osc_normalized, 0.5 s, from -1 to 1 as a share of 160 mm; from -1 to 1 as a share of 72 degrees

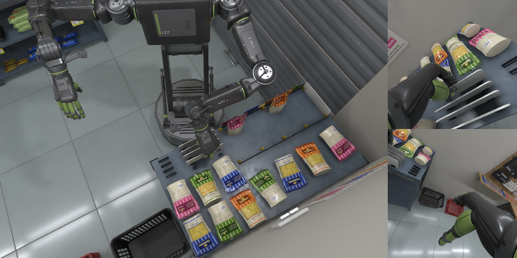R 402 -380 244, -1 1 -100, 98 19 -1, 96, tips 15 -12 123, 21 106 124, 4 106 125, -13 107 122, -28 104 102. L 562 104 65, 3 1 -100, -89 -45 -3, 0, tips 15 -40 125, 24 -54 126, 6 -55 125, -9 -40 62, -21 -40 56. Base. Camera 915 100 1170, -39 -4 -92, 1 100 -4

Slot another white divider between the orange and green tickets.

[0.000, 0.000, 0.000, 0.000, 0.000, 0.000, -1.00, 0.000, 0.000, 0.000, 0.000, 0.000, 0.000, 0.000, 0.000, 0.000, 0.000, 0.000, 0.000, 0.000, 0.000, 0.000, -0.047, 0.102, 0.531, 0.010, 0.001, -0.048, 1.00, 0.000, 0.000, 0.000, 0.000, 0.000, 0.000, 0.000, 0.000, 0.000, -0.006, -0.006, -0.003, -0.001, -0.007, -0.006, 0.000, 0.000, 0.000]
